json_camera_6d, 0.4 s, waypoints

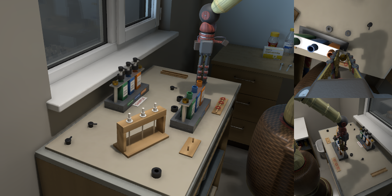R 244 -94 1267, -3 88 47, 9 -46 88, 25. Base. Camera 655, 3 -88 -47
{"arm": {"position": [0.244, -0.094, 1.267], "rotation": [-0.996, -0.071, 0.061, 0.086, -0.463, 0.882], "gripper": 0.025}, "base": [0.000, 0.000, 0.000]}

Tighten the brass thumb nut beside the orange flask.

{"arm": {"position": [0.244, -0.095, 1.267], "rotation": [-0.990, -0.093, 0.108, 0.139, -0.459, 0.877], "gripper": 0.039}, "base": [0.000, 0.000, 0.000]}
